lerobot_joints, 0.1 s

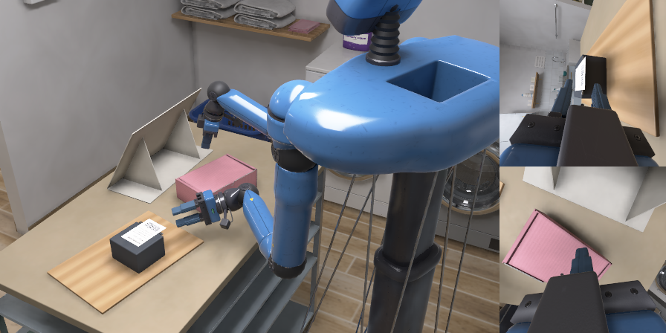R joints -21 52 58 -1 -94 -32, 718 29 169, 27 9 -96, 78 -61 17, 0. L joints -20 -1 99 -77 -85 -10, 506 293 100, 43 88 -21, -9 -18 -98, 37. Torso joints 717. Base. Camera -755 1046 1169, 66 -54 -52, -64 -77 -1
{"right_j1.pos": -21.3, "right_j2.pos": 52.1, "right_j3.pos": 58.1, "right_j4.pos": -1.1, "right_j5.pos": -93.6, "right_j6.pos": -32.2, "right_grip.pos": 0, "left_j1.pos": -19.8, "left_j2.pos": -1.0, "left_j3.pos": 99.3, "left_j4.pos": -77.2, "left_j5.pos": -85.4, "left_j6.pos": -9.7, "left_grip.pos": 39, "t1.pos": 716.8, "forward.pos": 0.0, "left.pos": 0.0, "turn_left.pos": 0.0}

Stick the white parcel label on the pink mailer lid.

{"right_j1.pos": -20.9, "right_j2.pos": 53.8, "right_j3.pos": 55.1, "right_j4.pos": -0.1, "right_j5.pos": -93.9, "right_j6.pos": -28.6, "right_grip.pos": 0, "left_j1.pos": -18.1, "left_j2.pos": -0.8, "left_j3.pos": 96.0, "left_j4.pos": -80.0, "left_j5.pos": -83.3, "left_j6.pos": -6.2, "left_grip.pos": 39, "t1.pos": 716.8, "forward.pos": -0.1, "left.pos": 0.1, "turn_left.pos": 0.0}
